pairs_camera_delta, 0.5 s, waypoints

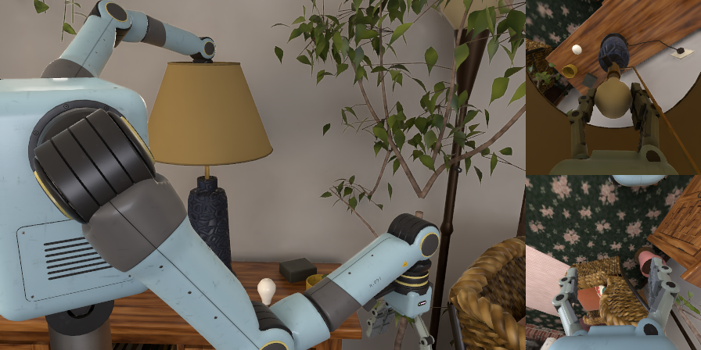R 252 326 826, -1 96 27, -47 -24 85, 104. L -182 -168 1446, 2 96 29, -80 -16 58, 55. Camera 812, 1 -96 -27

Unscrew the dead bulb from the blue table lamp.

R: position x=+0 y=+0 z=+0 rotation rx=+0.1 ry=+0.0 rz=+0.0 | L: position x=-1 y=-1 z=-2 rotation rx=-0.4 ry=+28.8 rz=+7.9 grip=+15
